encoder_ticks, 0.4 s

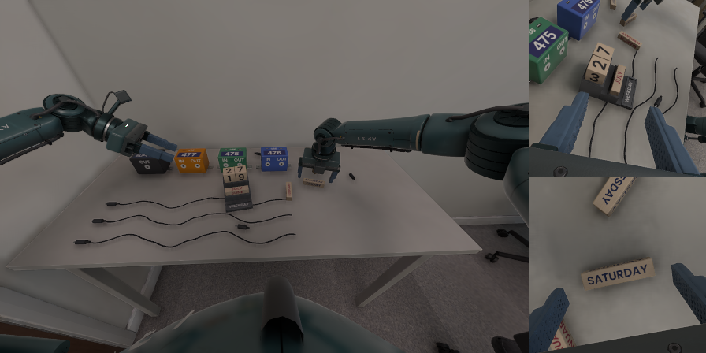R joints 99 20 -120 70 -85 61 -120, 612 -148 49, 24 -5 -97, -18 -98 0, 102. L joints 89 71 -87 86 -40 67 -61, 507 292 207, 21 -79 -58, -94 -33 12, 57. Torso joints 320. Base. Camera 113 6 476, 75 5 -66, 7 -100 0
3178,2277,684,2840,1082,2743,682,102,3065,2857,1057,3031,1590,2815,1351,57,320,0,0,2048

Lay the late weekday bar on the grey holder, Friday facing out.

3142,2262,677,2800,1078,2717,670,102,3064,2857,1057,3031,1590,2815,1350,57,321,0,0,2048
